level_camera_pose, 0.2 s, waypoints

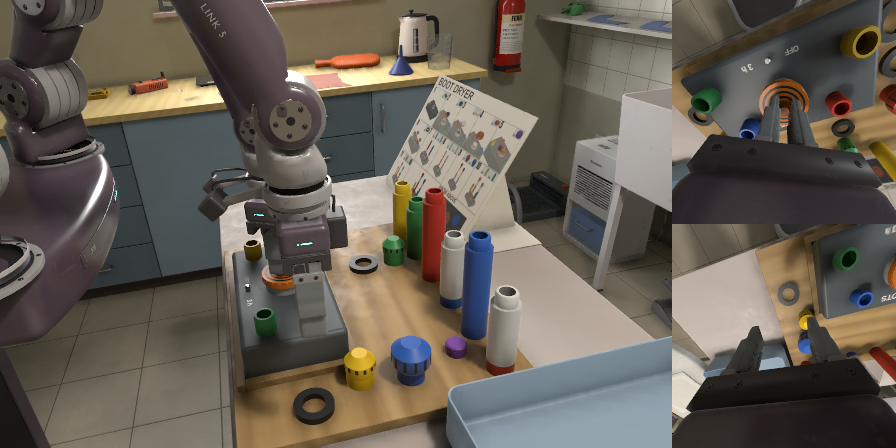R -52 347 473, 0 100 0, -13 0 99, 62. L -114 419 687, 0 100 0, 31 0 95, 16. Base. Camera 538, -3 46 89, 100 7 0
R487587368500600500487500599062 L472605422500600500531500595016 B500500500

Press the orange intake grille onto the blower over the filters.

L471607422500600500531500595008
